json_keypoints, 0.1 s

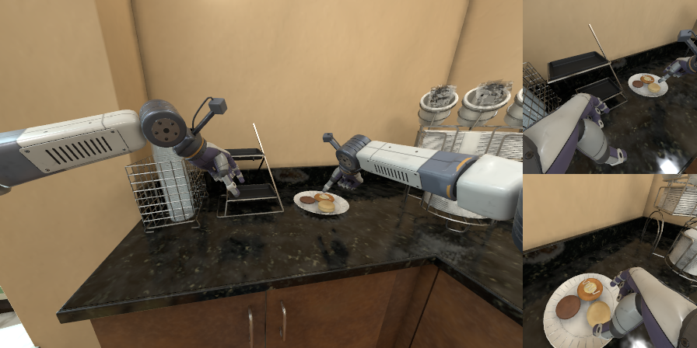R 801 -93 994, 36 38 -86, 74 -67 2, 53, tips 15 0 124, 16 93 125, 6 43 74, -10 40 66, -22 39 60. L 547 186 1069, 11 -52 -85, -98 -20 0, 52, tips 15 -1 124, 15 -93 125, 6 -43 75, -10 -40 66, -21 -39 60. Base. Head 14 17. Camera 141 23 1231, 93 23 -29, 24 -97 0
{"right": {"points": [757.9, -138.5, 1096.6, 773.3, -68.8, 993.4, 827.9, -117.9, 994.5], "thumb": [15.3, 0.0, 124.3], "index": [15.5, 93.4, 124.9], "middle": [5.9, 43.5, 74.0], "ring": [-10.2, 40.1, 66.4], "little": [-21.6, 39.1, 59.9]}, "left": {"points": [533.4, 248.0, 1171.1, 511.0, 178.8, 1069.0, 582.0, 193.6, 1069.1], "thumb": [15.4, -0.8, 124.5], "index": [14.9, -93.3, 125.3], "middle": [5.9, -43.4, 74.5], "ring": [-10.0, -40.2, 66.3], "little": [-21.3, -39.0, 59.9]}, "base": [0.0, 0.0, 0.000], "head": [0.243, 0.296]}

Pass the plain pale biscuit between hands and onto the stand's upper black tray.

{"right": {"points": [758.7, -135.0, 1065.1, 779.7, -62.7, 964.7, 831.7, -114.8, 965.1], "thumb": [15.2, 0.0, 124.3], "index": [15.4, 94.2, 125.0], "middle": [5.9, 43.5, 73.9], "ring": [-10.4, 40.1, 67.1], "little": [-21.3, 39.2, 59.8]}, "left": {"points": [534.5, 239.0, 1161.9, 513.8, 166.5, 1061.7, 584.7, 182.3, 1061.9], "thumb": [15.3, -0.6, 124.4], "index": [14.8, -93.5, 125.2], "middle": [5.9, -43.4, 74.8], "ring": [-9.3, -40.3, 66.4], "little": [-20.6, -39.1, 59.9]}}
